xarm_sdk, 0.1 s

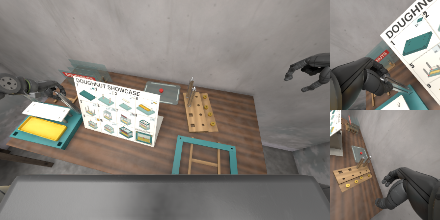R 391 -408 389, 0 0 -100, 91 42 0, 40, tips 13 13 104, 20 66 106, 6 65 105, -8 34 55, -18 33 50. L 491 504 197, 0 1 -100, -98 18 1, 14, tips 13 -24 105, 20 -51 106, 5 -51 105, -8 -36 47, -18 -35 43. Base. Head 0 58. Camera 121 0 668, 52 0 -85, 0 -100 0
right.set_servo_cartesian([391.1, -408.4, 389.1, 180.0, 0.0, 114.7])
right.set_gripper_position(418)
right.move_thumb(12.8, 13.3, 104.4)
right.move_index(19.8, 65.8, 105.7)
right.move_middle(5.5, 65.3, 105.4)
right.move_ring(-8.3, 33.9, 55.5)
right.move_little(-18.1, 33.1, 49.6)
left.set_servo_cartesian([490.5, 503.7, 197.2, 179.7, 0.3, -100.4])
left.set_gripper_position(150)
left.move_thumb(13.1, -24.0, 104.6)
left.move_index(20.3, -50.8, 105.6)
left.move_middle(4.9, -50.9, 105.4)
left.move_ring(-8.4, -35.8, 47.0)
left.move_little(-18.2, -35.0, 42.8)
base.move(0.0, 0.0, 0.0)
head.move(0.0, 58.3)

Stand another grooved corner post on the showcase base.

right.set_servo_cartesian([391.1, -408.6, 389.0, 180.0, 0.0, 114.7])
right.set_gripper_position(424)
right.move_thumb(12.9, 13.3, 104.4)
right.move_little(-17.8, 33.1, 48.9)
left.set_servo_cartesian([490.6, 503.9, 192.5, 179.7, 0.2, -100.9])
left.set_gripper_position(0)
left.move_thumb(15.5, -45.9, 97.5)
left.move_index(18.0, -39.1, 101.6)
left.move_middle(4.5, -41.5, 101.2)
left.move_ring(-8.6, -35.2, 46.7)
left.move_little(-17.8, -34.3, 43.4)
